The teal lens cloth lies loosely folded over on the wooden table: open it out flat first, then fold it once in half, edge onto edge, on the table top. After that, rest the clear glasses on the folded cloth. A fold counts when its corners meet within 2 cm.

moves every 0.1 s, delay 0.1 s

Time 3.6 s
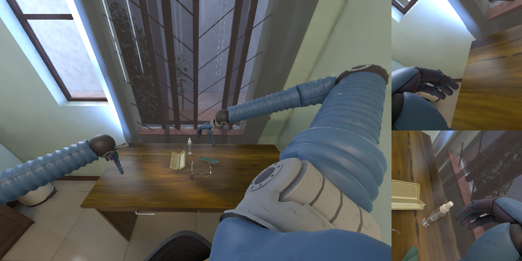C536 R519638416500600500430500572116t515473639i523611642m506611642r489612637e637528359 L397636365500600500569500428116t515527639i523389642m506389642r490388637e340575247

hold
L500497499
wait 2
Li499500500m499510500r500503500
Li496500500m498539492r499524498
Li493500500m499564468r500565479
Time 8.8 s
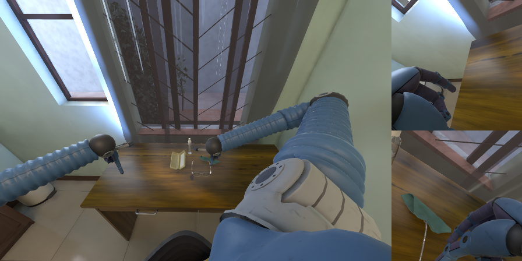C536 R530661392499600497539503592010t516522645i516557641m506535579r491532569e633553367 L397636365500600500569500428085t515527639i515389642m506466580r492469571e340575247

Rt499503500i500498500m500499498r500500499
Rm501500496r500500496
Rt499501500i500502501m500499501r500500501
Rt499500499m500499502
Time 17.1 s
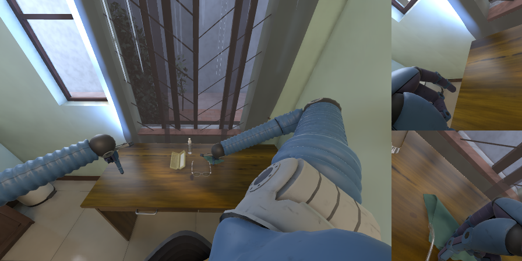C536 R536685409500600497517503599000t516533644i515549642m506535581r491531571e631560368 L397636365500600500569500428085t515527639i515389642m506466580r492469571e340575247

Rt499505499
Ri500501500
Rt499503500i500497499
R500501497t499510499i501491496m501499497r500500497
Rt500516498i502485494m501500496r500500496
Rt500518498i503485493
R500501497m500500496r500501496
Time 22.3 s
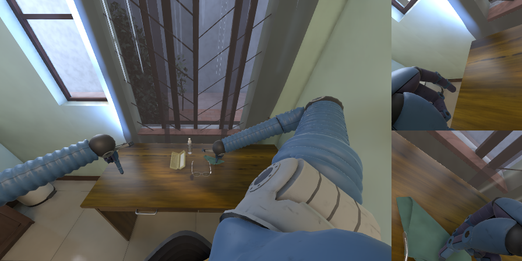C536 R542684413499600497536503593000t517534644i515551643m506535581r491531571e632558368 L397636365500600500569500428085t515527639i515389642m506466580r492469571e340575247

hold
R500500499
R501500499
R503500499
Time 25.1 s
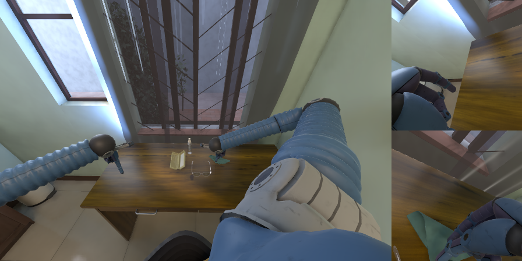C536 R542680412498600498560503580004t517527644i515560642m507533581r491531571e631560368 L397636365500600500569500428085t515527639i515389642m506466580r492469571e340575247

R499510499500501500500
R499506499m500501500
R500501499
hold
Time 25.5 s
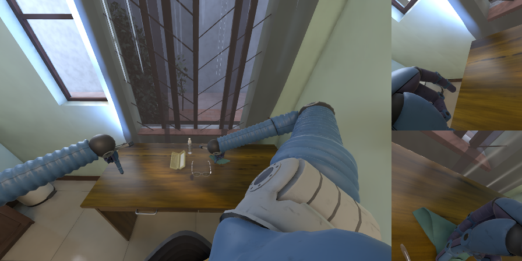C536 R541684412498600497561503579004t516527644i515560642m506534582r491531571e629564369 L397636365500600500569500428085t515527639i515389642m506466580r492469571e340575247

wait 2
R499499498
R499500498
R500501498t498496500m501501499
R500501499
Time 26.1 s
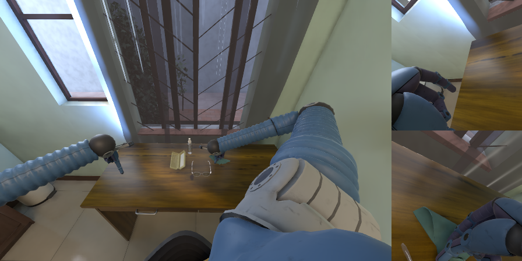C536 R541684412498600498561503579005t516527644i515560642m506534582r491531571e629565370 L397636365500600500569500428085t515527639i515389642m506466580r492469571e340575247

R500502499
R500502499
R500502498t499497500
Rt498497500
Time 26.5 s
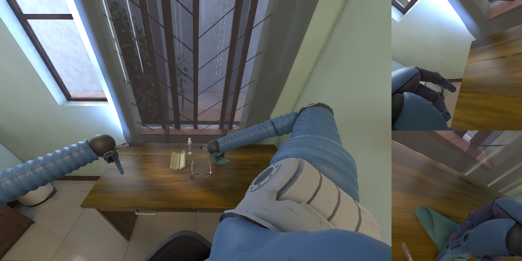C536 R541685413498600498561503579006t516525644i515559642m507534581r491531571e629565370 L397636365500600500569500428085t515527639i515389642m506466580r492469571e340575247

Rt498496500
Ri500501501
Rt498496500
Ri500502501
Rt498500500i500500501
Rt499504500i500496501
R499501498t499505500
Ri500495500
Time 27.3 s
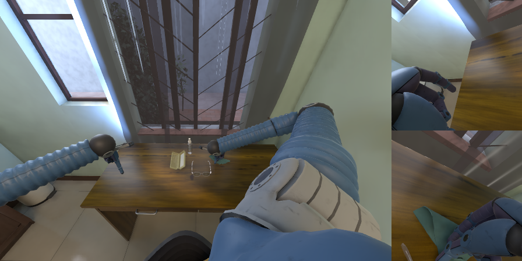C536 R541685413498600498561503579004t516526644i515558642m507534581r491531571e629565370 L397636365500600500569500428085t515527639i515389642m506466580r492469571e340575247

Rt499504500i500494500
Rt499504500i500494500
Rt499504499i500495500
R500501497t499504499i500495500
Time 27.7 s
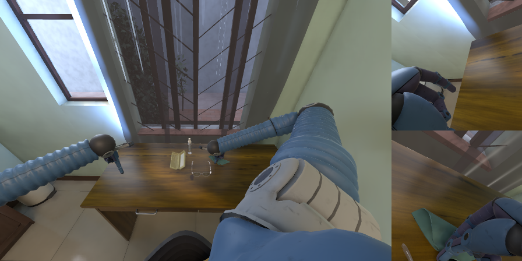C536 R541685413498600498561503579000t516530644i515551642m507534581r491531571e629565370 L397636365500600500569500428085t515527639i515389642m506466580r492469571e340575247

Rt499504499i500495500
Rt499505499i500495500
Ri500495500
Rt498501500i500498499
Rt499508499i501492496m500499498r500500498
Rt499515499i502486493m500500496r500500496
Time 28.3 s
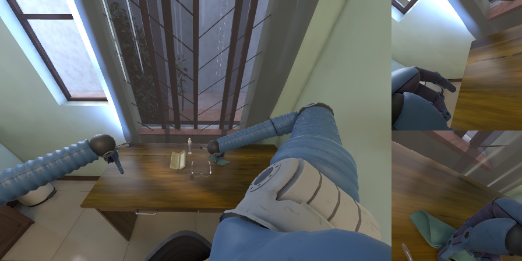C536 R541685413498600498561503579000t516532644i515548643m507535581r491531571e629565370 L397636365500600500569500428085t515527639i515389642m506466580r492469571e340575247

Rt500519498i503482492
Rm500500496r500500496
R499501497m500500496r500501496
hold
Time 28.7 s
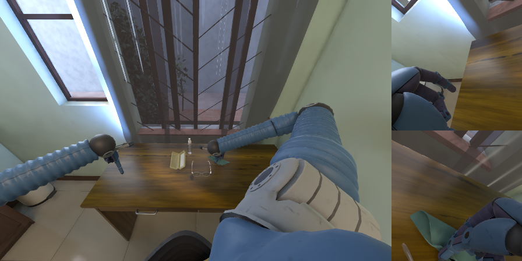C536 R541685412498600498561503579000t516533644i515547643m507536579r491531566e629565370 L397636365500600500569500428085t515527639i515389642m506466580r492469571e340575247

R499501497m500500496r500501496
R499501497r500501497
Rm500500496r500501497
R499501497r500501497
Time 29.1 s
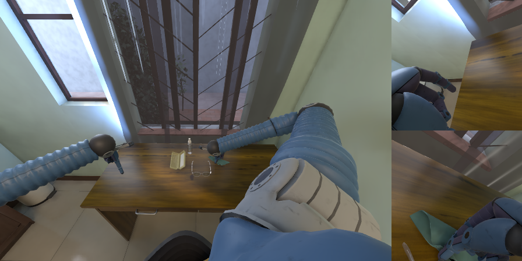C536 R541685412498600498561503579000t516533644i515547643m506536578r491533561e629566370 L397636365500600500569500428085t515527639i515389642m506466580r492469571e340575247

Rm500500496r500501497
Rr500502498
hold
Rm500500496
hold
R500500498 Lt500498501i500502500
R502493502 L499498498t500495502i500506500
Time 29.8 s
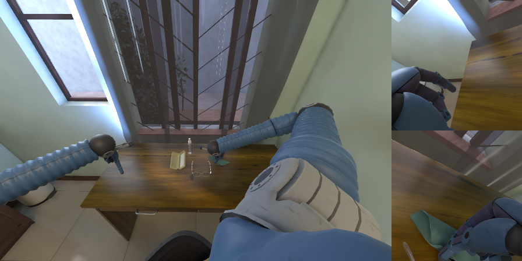C536 R541685412498600498561503579000t516533644i515547643m506536577r491535558e629566370 L397636365500600500569500428085t515527639i515389642m506466580r492469571e340575247

R504484506 L498498497500501500500t500492502i500509500
R505475510m500500496 L498497496500502499500t500490502i500510500
R505472510 L497497495501503499500t500490501i500510500
R505471509 L496498494501503499500t500492502i500510500
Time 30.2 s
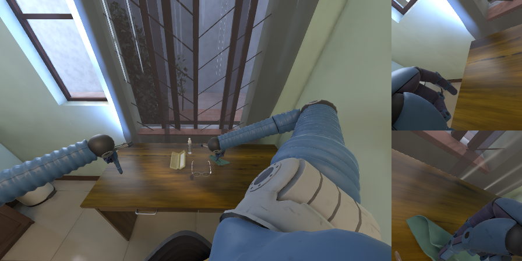C536 R542680415498600498561503579000t516533644i515547643m506536577r491535558e630561369 L397636364500600500568500427072t515519641i515398642m506466580r492469571e339575245

R504470507 L496498494500503499500t500490500i500511500
R501466505500496500500 L496497494500504499500t500491500i500511500
R499463501500492500500 L495497493500505499500i500511500
R496459496499489500500 L494497492501505498500t500494500i500511500
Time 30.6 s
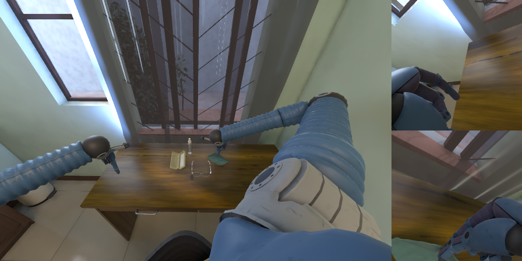C536 R544667418498600498560503580000t516533644i515547643m506536577r491535558e633552367 L395636363501600500565499424053t516506642i515412642m506466580r492469571e338575242

R492456491499486501500 L493497491501505498500t500494499i500511500
R490455488499485501500 L493497491501506498500t500492499i500511500
R488456487499485500500 L492497491500506498500t500493501i500511500
R481462485499483500500 L492497491500506498500t500492501i500511500e495496489
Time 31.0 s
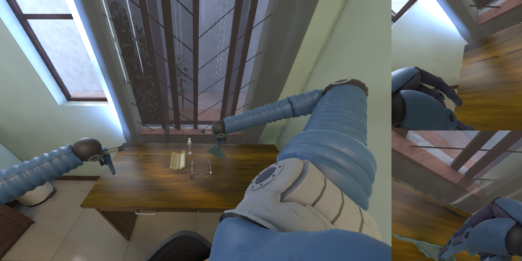C536 R541650416498600496543504590000t516533644i515547643m506536577r491535558e636538362 L392635360504600501558498419040t515501643i515426642m506466580r492469571e335575235

R473470481499482501500 L492497491501506498500t500490501i500511500
R464480478499482501500m500500496 L492497491501507498500t499489501i500505500
R458488475500482500500 L493496491500507498500t499488501i500504500
R454492474500482500500 L492496491500506498500t499488501
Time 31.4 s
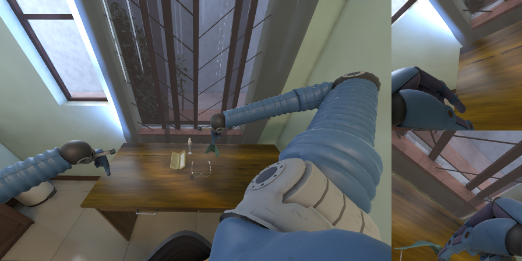C536 R530637409499600495519505598000t516533644i515547643m506536576r491535558e637535361 L389634357507600501550497413025t516491644i515438642m506465580r492469571e332573229

R454493473500481501500 L493497491501506498500t499488500
R454493473500481501500m500500496 L492497490501506498500t499497500i500505498m500501499r500500499
R454492473500482500500 L493496490500507498500t499501500i500501500m500501501r500499500
R454493473500482500500 L492497490500507498500t499499500
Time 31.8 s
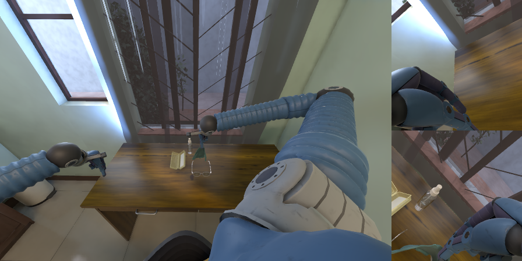C536 R510634398501600495491505599000t517533644i515547643m506537575r491535558e633550368 L386634353509600500542496409014t516481645i515440642m506464580r492469570e330573222

R454494475500482501500m500500496 L492497491501506498500t499495500r500500501
R454496478500483501500 L492497491501506498500t499496500
R455499482500484500500e466547517 L492497491500506497500t498495500e497496489
R455502487500485500500m500500496 L493497491500506498500t499498500i500503499m500501500r500500499
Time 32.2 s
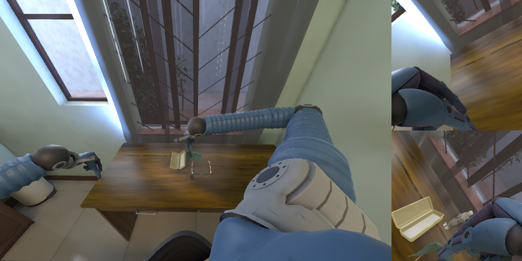C536 R491633388502600495465505594000t517533644i515547643m506537574r491535558e622571375 L383633350512599500532496405013t516481645i515440642m506464580r492468571e328572216

R455504491500487501500 L492496491501506498500t499497500i500504498m500501497r500500497
R455506492500488501500 L493497491501507498500t499498500i499500500m500501500r500500499
R455506492500487500500m500500496 L493497491500507498500i499500500
R456507493500487500500 L493497491500506498500t499497500i500501500m501501498r500500499
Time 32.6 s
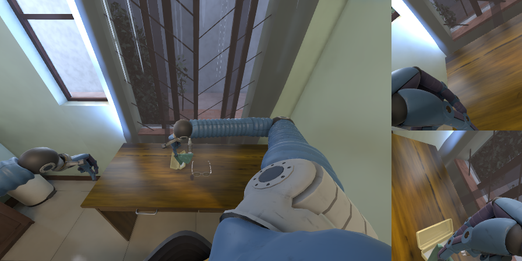C536 R471635384503600496447505585000t517533644i515547643m506537572r491535558e606590381 L380633346515599499523495403011t516480645i515443641m506464579r492469569e327571210

R456507494500488501500 L493497492501505498500m501501496r500499497
R456506494500488501500m500500496 L494497492501505498500t499497500m500500496r500500496
R455507493500487500500e458520508 L494497492500505498500t498499500i499497501m500502502r500500503
R455507493500487500500e459518507 L495497493500504499500m500501502
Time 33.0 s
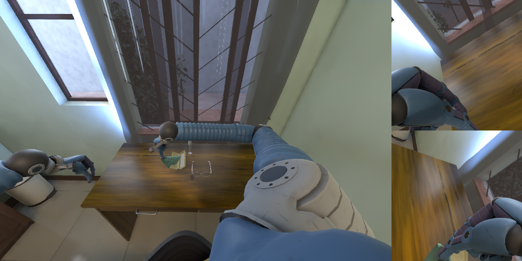C536 R452639382504600496432506573000t517533644i515547643m506537571r491535558e588603385 L378632343518598498515495401009t517478645i515443641m506464578r492468567e327571206

R456506493501488501500m501500497 L496497495500504499500m500502503r500500504
R456506493501488501500 L497497495500503499500i500499500m500501501
R456506494500488501500m500500497 L497497495500503499500
R460506494500489501500 L497498496
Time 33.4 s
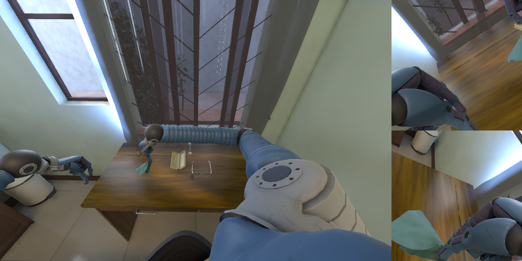C536 R433642379505600497420505559000t517533644i515547643m507537569r491535558e570610387 L376631341519598497509495401011t516479645i515440642m506465579r492468571e327570203

R466505494500490501500m500500497 L498498497500502499500
R476502496500493500500 L499498497e500499500
R485500498500496500500 L499498497501501500500t499499499m500501502e500498500
R493500498
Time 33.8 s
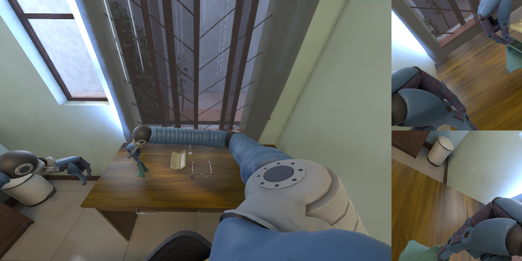C536 R419645378505600497412506547000t517533644i515547643m507537568r491535558e557614388 L375631340520598496506495400011t516479645i515440642m506465579r492468571e327570202

hold
Lt499499499
hold
hold
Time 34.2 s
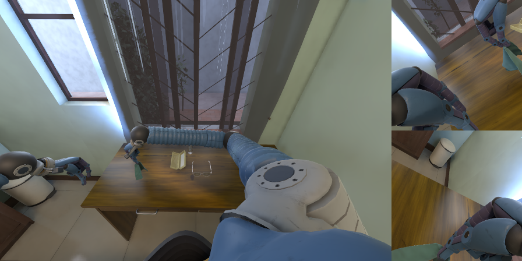C536 R417645378505600497411506546000t517533644i515547643m507537568r491535558e555615388 L375631340520598497505496400010t516477644i515440642m506465581r492468571e326570201

hold
L501498498
L501497498
hold
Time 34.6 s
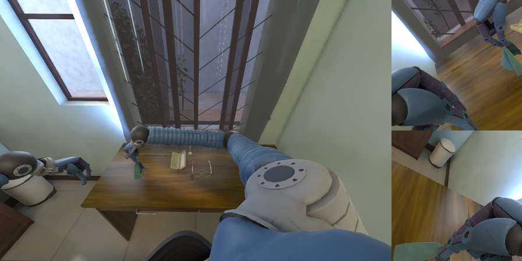C536 R417645378505600497411506546000t517533644i515547643m507537568r491535558e555615388 L375631340520598497505496400008t517475644i515440642m506465581r492468571e326570201

hold
L501498499
hold
hold
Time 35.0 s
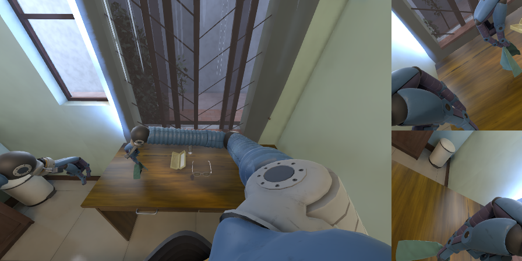C536 R417645378505600497411506546000t517533644i515547643m507537568r491535558e555615388 L375631340520598497505496400008t517475644i515440642m506465581r492468571e326569201

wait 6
Lt499502498m500500501
hold
hold
hold
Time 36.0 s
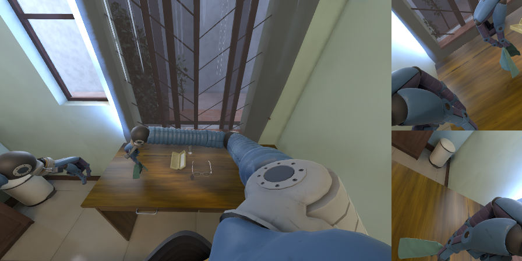C536 R417645378505600497411506546000t517533644i515547643m507537568r491535558e555615388 L375631340520598497505496400006t517473644i515440642m506465581r492468571e326569201

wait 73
Lm500501501
hold
hold
hold
hold
hold
hold
Lt498506499
hold
hold
hold
hold
R500499499500502500500
R499499499499505500500
R498499499497509499500
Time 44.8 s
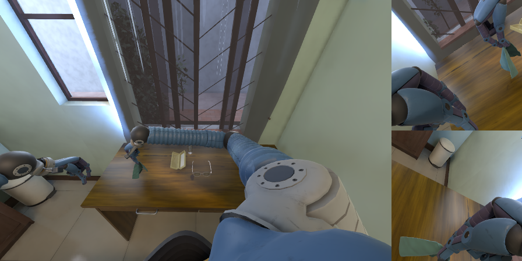C536 R417645378505600497412506547000t517533644i515547643m507537568r491535558e555615387 L375631340520598497505496400007t516474644i515439642m506465582r492468571e326569201

R497499498496512499500
R496499498496514498500
R496499498495516498500
R495498498495517498500
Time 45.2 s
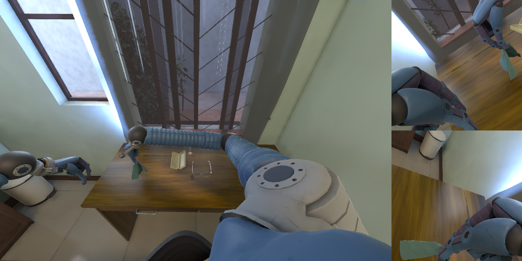C536 R415646377505599491421510560000t517533644i515547643m507537568r491535558e551617386 L375631340520598497505496400007t516474644i515439642m506465582r492468571e326569201

R496499498495517498500e483506497
R496499498495517498500e483504498
R496499498495517498500 Lt499504498
R496499498495517498500
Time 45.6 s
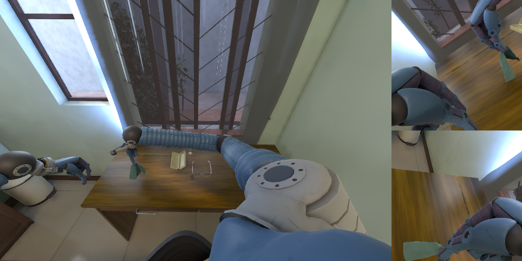C536 R413646376505598481439518577000t517533644i515547643m507537568r491535558e545620385 L375631340520598497505496400007t516474644i515439642m506465582r492468571e326569201

R496500497495517498500
R496500497495517498500
R496499498495517498500
R497499498495517497500
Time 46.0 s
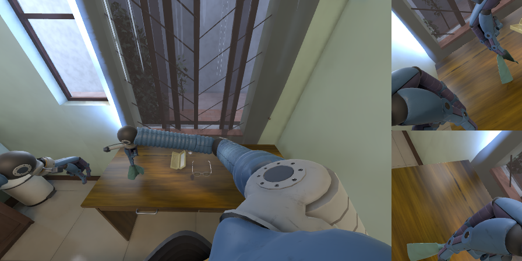C536 R411646375501596472461526588000t517533644i515547643m507537568r491535558e539623383 L375631340520598497505496400005t517472644i515439642m506465582r492468571e326569201

R497499498495517497500
R497499497496517498500e485506495
R497500497498518499500e488498500
R497500496499518499500e489492504
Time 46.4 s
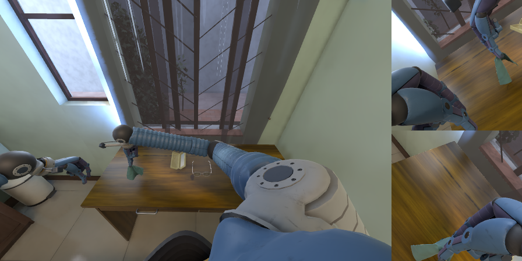C536 R409646374496594466485534593000t516533644i515547643m507537568r491535558e533626381 L375631340520598497505496400005t517472644i515439642m506465582r492468571e327569201

R497498497499518498500e489488506
R497499497498517498500e489488506
R497499497498517498500e490488506
R498500496498518499500e490489505
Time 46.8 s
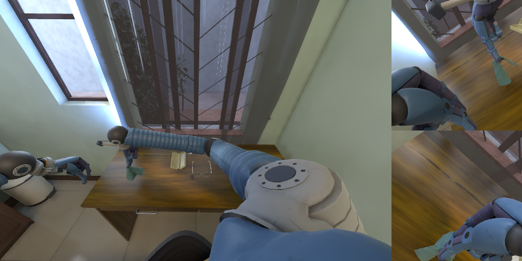C536 R407647373489593465511536593000t516533644i515547643m507537568r491535558e529622383 L375631340520598497505496400005t517472644i515439642m506465582r492468571e327569201

R498499496498518499500e490489505
R498499497498518499500e490489505
R498499497498518498500e489489505
R499500497498518498500e490489504
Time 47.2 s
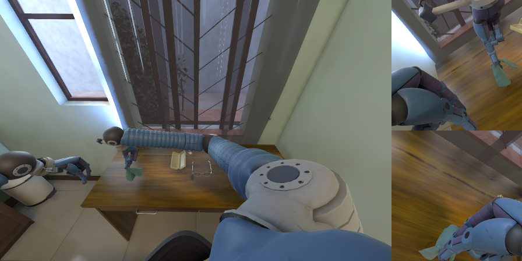C536 R406647371481592467536538585000t516533644i515547643m507537568r491535558e526617385 L375631340520598497505496400005t517472644i515439642m506465582r492468571e327569201

R499499497499517498500e491489504
R500499497499517499500e493489504
R502500497498516499500e495489505
R507503497498513499500e500489506
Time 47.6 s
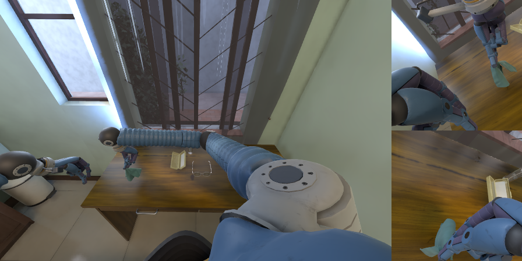C536 R404648371475592471558538572000t516533644i515547643m507537568r491535558e523613387 L376631340520598497505496400005t517472644i515439642m506465582r492468571e327569201

R511505497499509499500e506487508
R519507498499505499500e514481511
R525508499499503499500e521476514
R528509500499503499500e523473514
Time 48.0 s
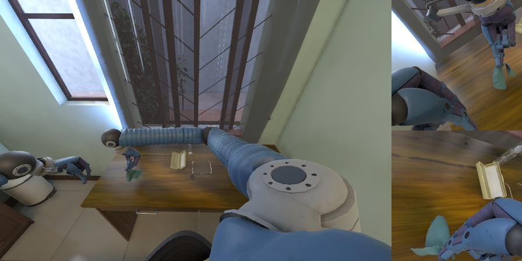C536 R409651370473592473568539562000t516533644i515547643m507537568r491535558e527606391 L376631340520598497505496400005t517472644i515439642m506465582r492468571e327569201

R529510500499502499500e523481510
R528509500499502499500e524492505
R528510500498502499500
R526511500499502499500
